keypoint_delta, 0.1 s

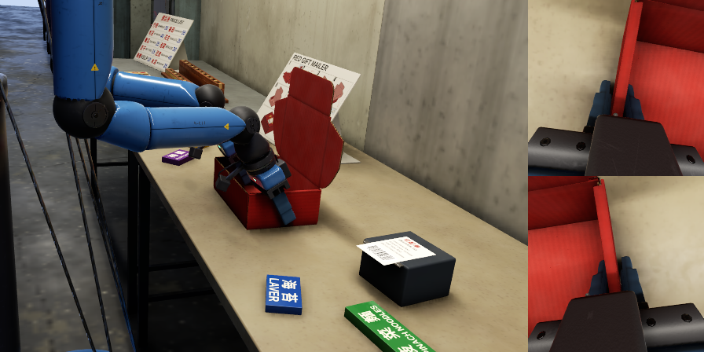R 84 475 1143, 48 87 12, 36 -7 -93, 16. L -8 476 1373, 44 87 22, 36 6 -93, 16. Base. Camera 503, 3 32 95, 100 -8 0

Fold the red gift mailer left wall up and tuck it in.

R500504499505500495502499503 L500507501497499511500498502 B500500500
